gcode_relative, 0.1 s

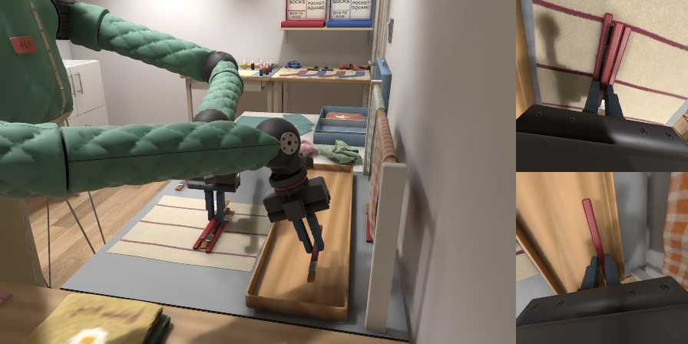R 898 -388 74, 35 -4 -93, 93 -10 36, 12. L 674 -224 37, 0 -1 -100, -99 10 0, 11. Base. Camera 875 -1063 494, -11 92 -38, 99 12 -1

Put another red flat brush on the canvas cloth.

T1 G91 G1 X-7.7 Y-3.8 Z1.6 A0.6 B2.2 C0.1 S9.3
T2 G91 G1 X0.1 Y-0.6 Z-2.2 A0.0 B0.0 C0.0 S8.5
